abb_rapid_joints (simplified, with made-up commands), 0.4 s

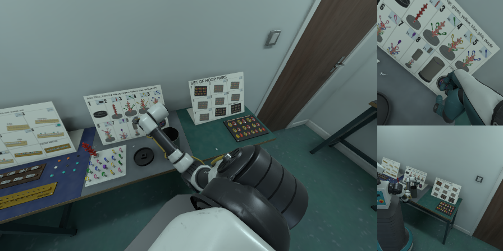R joints 20 8 102 -7 -88 22, 517 -316 105, -1 0 -100, 91 -42 -1, 4, tips 17 33 106, 18 61 108, 7 43 74, -10 40 66, -21 39 60. Torso joints 412. Base. Head -48 47. Camera 48 -63 664, 45 -51 -74, -75 -66 0
MoveAbsJ [19.7,8.1,102.3,-7.0,-87.9,22.3], v10, fine, tool0;
g_MoveTo 4.2;
Set_thumb [17.3,32.8,106.1];
Set_index [18.0,61.0,107.6];
Set_middle [6.5,43.0,73.7];
Set_ring [-10.2,40.1,65.9];
Set_little [-21.2,39.3,59.8];
Set_torso [411.7];
Set_base [0.0,0.0,0.0];
Set_head [-48.4,46.9];

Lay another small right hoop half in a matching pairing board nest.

MoveAbsJ [22.0,0.8,96.1,-4.3,-81.2,7.3], v200, fine, tool0;
Set_thumb [17.4,32.7,106.0];
Set_index [18.0,60.7,107.5];
Set_ring [-10.3,39.9,65.4];
Set_little [-21.7,39.1,59.2];
Set_base [0.0,-0.1,0.0];
